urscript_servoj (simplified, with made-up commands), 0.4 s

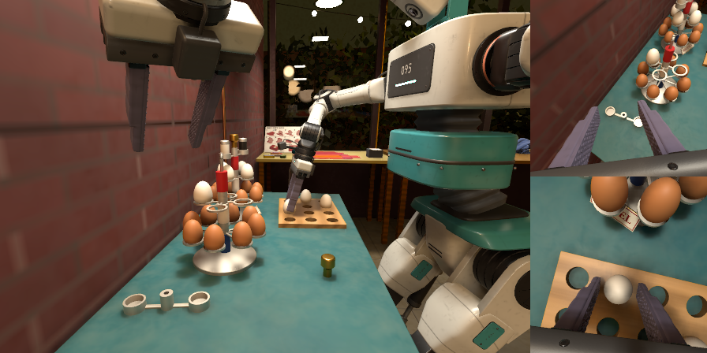R joints 82 56 -112 124 -126 65 77, 403 -223 42, 26 1 -97, 4 -100 0, 56. L joints 88 61 -73 66 -61 75 -54, 608 347 316, 38 -60 -71, -84 -54 0, 59. Torso joints 293. Base. Camera 483 698 339, 1 -98 -21, -100 0 -1
right: servoj([1.4389, 0.9714, -1.9559, 2.1666, -2.1995, 1.1413, 1.3406])
right: rq_move(143)
left: servoj([1.5320, 1.0661, -1.2810, 1.1569, -1.0667, 1.3168, -0.9368])
left: rq_move(137)
set_torso([0.293])
set_base([0.000, 0.000, 0.0000])

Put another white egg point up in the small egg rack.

right: servoj([1.4410, 0.9580, -1.9879, 2.1560, -2.2208, 1.1170, 1.3612])
left: servoj([1.5339, 1.0653, -1.2806, 1.1554, -1.0667, 1.3190, -0.9362])
set_torso([0.292])
